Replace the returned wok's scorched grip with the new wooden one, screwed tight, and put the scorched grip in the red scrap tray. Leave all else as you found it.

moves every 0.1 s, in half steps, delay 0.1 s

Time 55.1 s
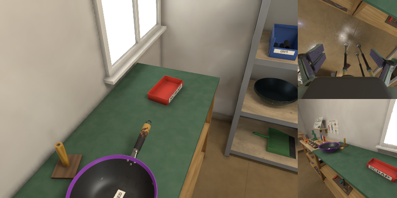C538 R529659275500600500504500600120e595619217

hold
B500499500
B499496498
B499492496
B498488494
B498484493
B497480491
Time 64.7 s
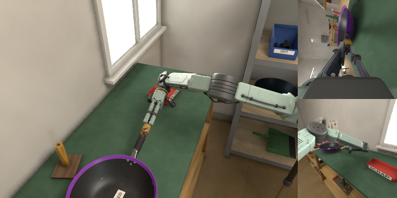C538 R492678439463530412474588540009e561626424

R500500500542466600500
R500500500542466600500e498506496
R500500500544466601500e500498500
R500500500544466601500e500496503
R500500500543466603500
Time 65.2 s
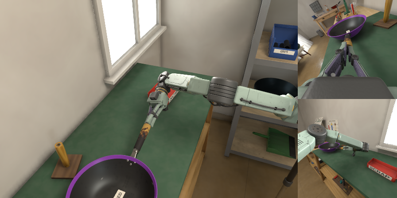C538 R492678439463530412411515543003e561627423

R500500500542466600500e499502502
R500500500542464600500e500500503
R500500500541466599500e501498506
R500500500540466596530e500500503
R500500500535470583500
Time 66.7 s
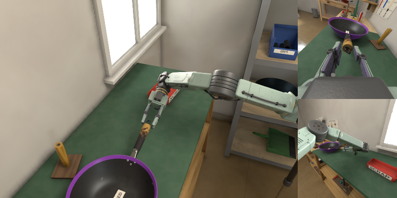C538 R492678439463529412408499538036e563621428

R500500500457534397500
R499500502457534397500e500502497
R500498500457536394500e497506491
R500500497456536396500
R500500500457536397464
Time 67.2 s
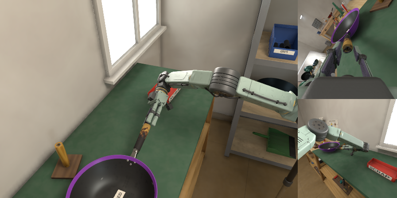C538 R492678439463530412462582544036e563621428

R502500501456536396500
R500500500458534400500
R500502500462528415500
R500500500475520441500
R500500500495504487500
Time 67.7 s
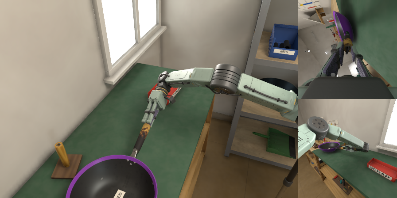C538 R492678439463529412546588510012e564619430

R500498500514490529500
R499500502528478568500
R499502502538470592500
R500500500543466603500
R500500500544464604500e493514485
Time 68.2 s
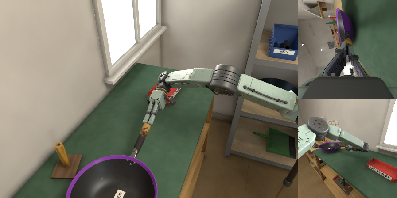C538 R492678439463529412501595531003e564620429

R502500501544464604500
R500500500544464604500
R500500500546464605500
R500500500543466603500
R500500500544464604500
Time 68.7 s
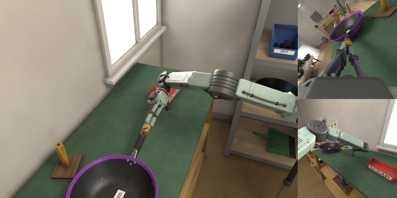C538 R492678439463530412420538546003e562623426

R500498500544464604500
R500500500545464607500e491522484
R503500500544464604500
R501500498544464601500e497508493
R500500500542466600530
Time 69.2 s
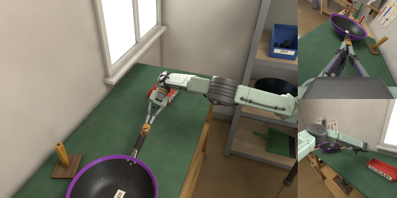C538 R492678439463530412419443515003e561627423

R500500500535470583500e500500503
R500500500525478559500
R500498500505494513500
R500500500488510472500
R500500500472524432500
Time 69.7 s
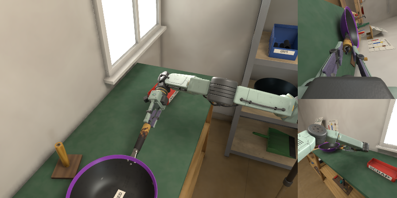C538 R492678439463529412453412490035e561627423

R500500500462532408500
R502500501457534397500
R500500500454536395500
R500500500456536396500
R500500500457534397500
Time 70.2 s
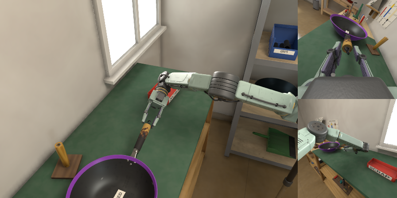C538 R492678439463529412408479532036e563622426

R500500500457534397500
R500500500457534397500
R500500500456536396500e499500504
R499498502456536396500e498506496
R500502500455536393500
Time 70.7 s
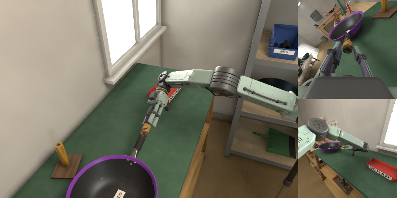C538 R492678439463530412445569547036e563621428

R500500500455536393464
R500500500456536396500
R500500500456534399500
R500500500465528417500
R500500500474520440500
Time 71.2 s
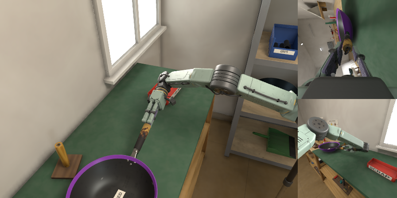C538 R492678439463529412536592516022e564619430

R500500500486510468500
hold
R500500500500502497500
hold
hold
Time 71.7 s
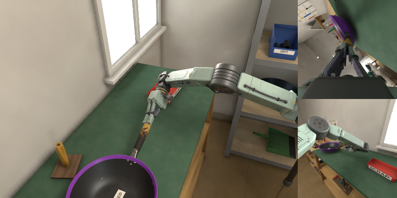C538 R492678439463529412556583504004e565619431

R500500500510492521500
R500500500520484545500
R502500501530476572500
R502500501539470591500
R500500500542466600500e492514487
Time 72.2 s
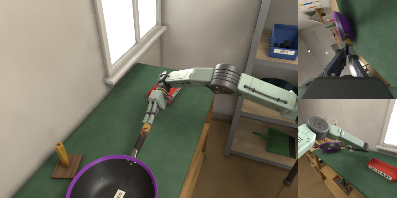C538 R492678439463529412520595523003e564619429

R500500500544464604500
R500500500544464604500
R500500500544464604500
R500500500544464604500
R500500500544464604500
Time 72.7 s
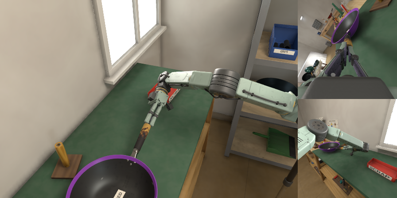C538 R492678439463530412432556547003e563623426

R502500501544464604500
R502500501544464604500
R500500500543464603500e491524484
R500500500544464604500
R500500500545464607500e496510495
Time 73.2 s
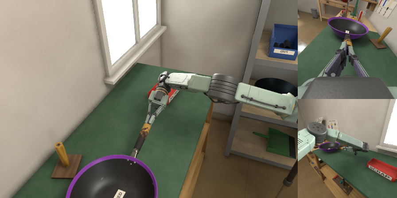C538 R492678439463530412411461524003e561627423

R500500500542466600530e500498503
R500500500535470583500
R500500500525480559500e500498503
R500500500505496513500
R500498500487510469500
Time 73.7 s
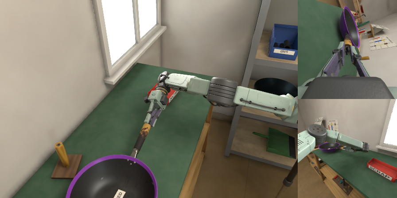C538 R492678439463529412458410488023e561626423

R500500500470522431500
R500502500461530409500
R500500500457536397500
R500500500457536394500
R500500500457536394500
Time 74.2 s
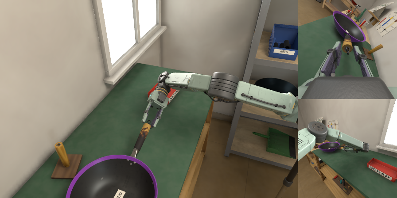C538 R492678439463530412412460524036e562623426

R502500501456534396500
R500500500456534399500
R500500500456536396500
R500500500457534397500e500502497
R500500500457534397500e496510492
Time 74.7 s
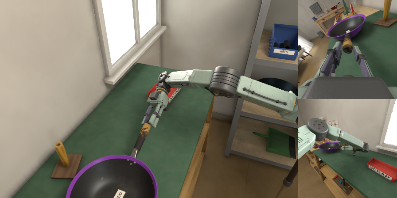C538 R492678439463530412431555547036e564620429

R498500499456536396500
R500498500456536396464
R502498501454536395500
R499500502456534399500
R500502500465528414500
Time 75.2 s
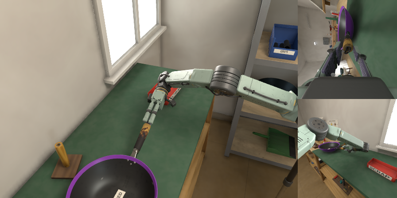C538 R492678439463529412519595524028e564619430

R500500500477518442500
R500500500495504487500
R500500500513490531500
R500500500528478568500
R500500500539470591500
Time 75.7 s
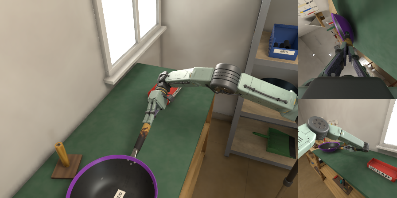C538 R492678439463530412537592515004e564619430

R500500500544466601500
R500500500545464607500e493514485
R500500500543464603500
R500500500543464603500
R500500500544464604500
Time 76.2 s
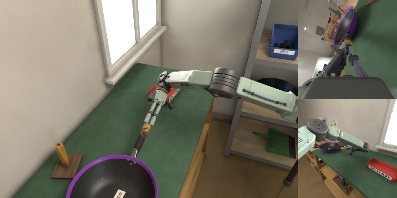C538 R492678439463530412447571546003e563622427

R500500500544464604500
R500500500544464604500
R502500501544464604500
R502500501543464603500e491522484
R500500500544464604500
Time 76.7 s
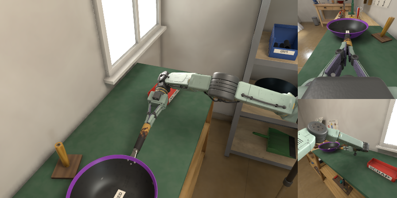C538 R492678440463530412408479532003e561626424

R500500500543464603500e497510493
R501500498543464603530e502498501
R501500498535470586500
R500500500525480559500e500498503
R500500500505496513500
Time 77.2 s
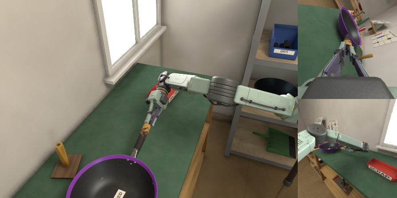C538 R492678439463530412452413491017e561627423

R500498500487510469500
R500500500470522431500
R499500502461530409500
R499500502457536397500
R500500500457536394500
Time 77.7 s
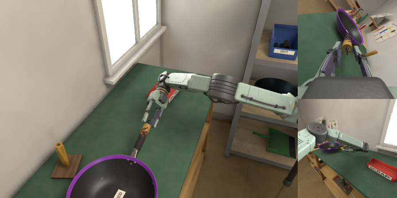C538 R492678440463529412419443515036e562624426

R501500498457534397500
R500500500456534399500
R500500500456536396500
R500500500457536394500
R502500501456534396500e498504499
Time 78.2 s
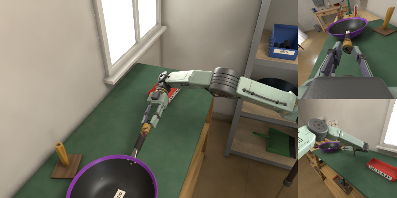C538 R492678439463530412419537546036e564620429

R500500500454536395500e495510494
R500502500454536395500
R500498500456534396464
R502498501457534394500
R500500500458534400500
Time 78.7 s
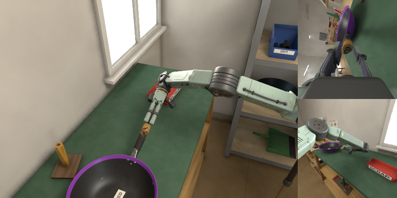C538 R492678440463529412500595532035e564620429

R500502500465530414500
R500500500473522437500
R500500500485512465500
hold
hold
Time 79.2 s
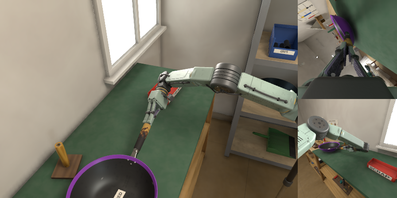C538 R492678439463530412555583505004e565618431

hold
R500500500510492521500
R500500500520484545500
R500500500530476572500
R500500500539468591500
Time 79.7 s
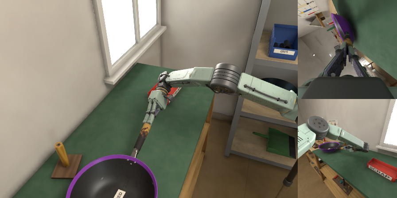C538 R492678439463530412536592516003e564619430

R500500500542466600500
R500500500543464603500e492516487
R500500500544464601500
R500500500546464605500
R500500500544464604500
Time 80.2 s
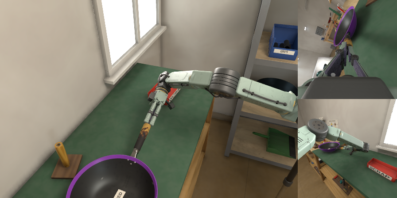C538 R492678440463530412447571546003e563622427

R500500500544464604500
R500500500544464601500
R500500500544464604500
R500500500544464604500
R500498500544464604500
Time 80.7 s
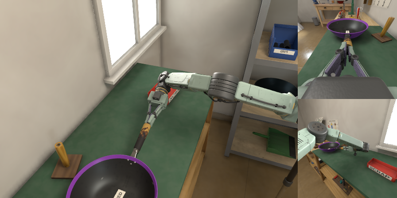C538 R492678440463530412408479532003e561625424

R501500498543466603500
R501500498543464603530e498508496
R500500500535470583500
R500498500525480559500e502496504
R500500500505496513500
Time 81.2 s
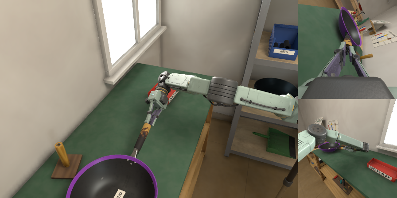C538 R492678440463530412452413491016e561627423

R500500500487510469500
R500500500472522432500
R502500501461530409500
R502500501456536399500
R500500500457536397500
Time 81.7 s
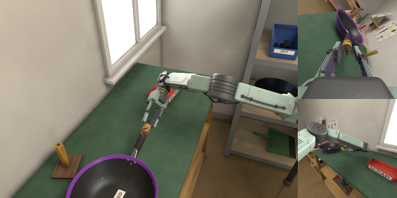C538 R492678440463529412419443515036e562624426

R500500500458534395500
R499498502457534394500
R500500500457534397500
R500502500454536395500
R500500500454536395500e500500500
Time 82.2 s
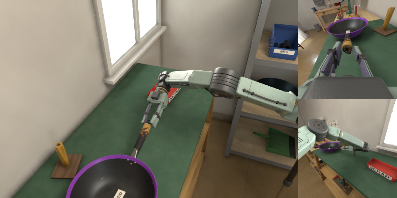C538 R492678439463530412419537546036e564620429

R500500500457536397500e496506492
R498500499457534394500
R500500500456536396464
R500500503456536396500
R500500500458534400500
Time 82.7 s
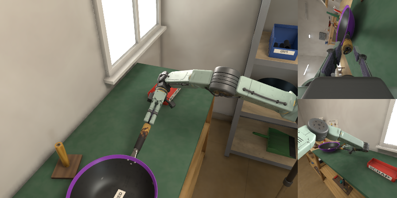C538 R492678440463530412501595532033e564620430

R500500500465528417500
R500500500476520444500
R502500501493504485500
R500500500512490528500
R500500500530476569500
